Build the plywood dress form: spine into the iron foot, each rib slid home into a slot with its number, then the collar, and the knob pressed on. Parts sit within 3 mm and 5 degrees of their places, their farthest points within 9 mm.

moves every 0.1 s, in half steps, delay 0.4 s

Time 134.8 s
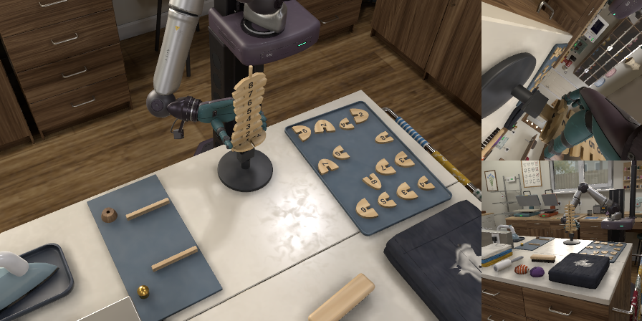C549 R504738472565504424576507565096t515489623i521603625m504601625r487601622l473597606e475657534

Rt500535502i500477504
Ri500476504m500490500r500499500l500499500
Rm500489500
Rr500499500
Ri499476504
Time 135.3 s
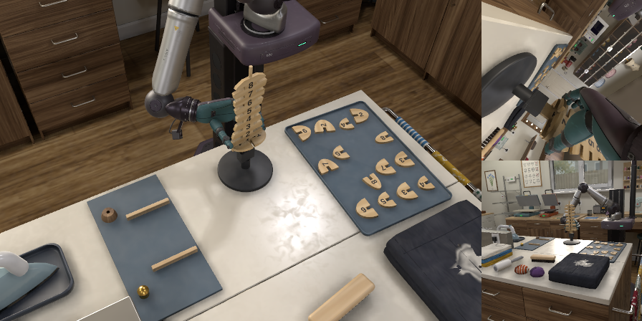C549 R503738472565504424576507565092t515495625i521605625m504598625r487597621l472598606e474657534

R504500501500500500500
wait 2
R506498503500498500500
R507498504500496500500t502539500i500472504m500487500
Rt502541500i500471504
Rt502542499i499470503m500488500r500498500l500499501
R506500500500496500500t503542499m500491500
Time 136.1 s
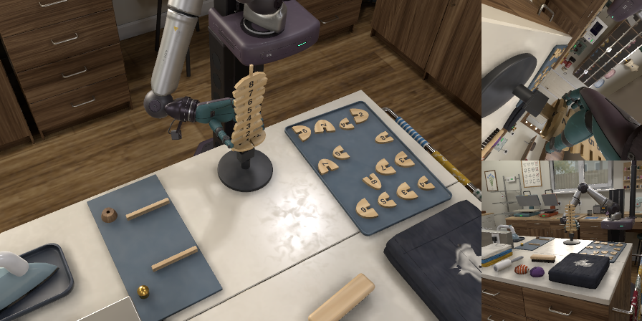C549 R503738472566504425575507566090t514496625i521604625m504598625r487596621l472597606e474658534

R503498500
R504500498500496500500t504543497m500491499r500499500l501498501
Rt504541495i499472500m500496499r500497500l501497501
Ri499471500m500497499r500497500
R510500501
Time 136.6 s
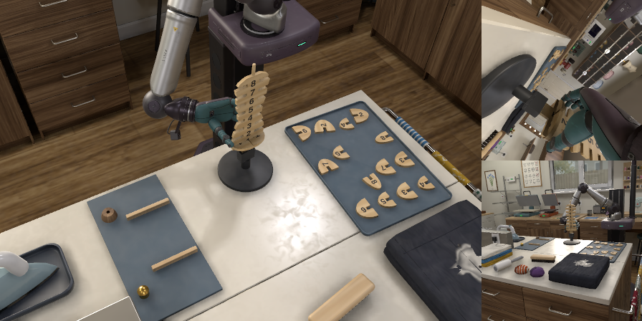C549 R503738472567504426574507567084t514498625i521599626m504594626r487595621l472597606e474658534

hold
Rt505539496
R501500501
hold
hold
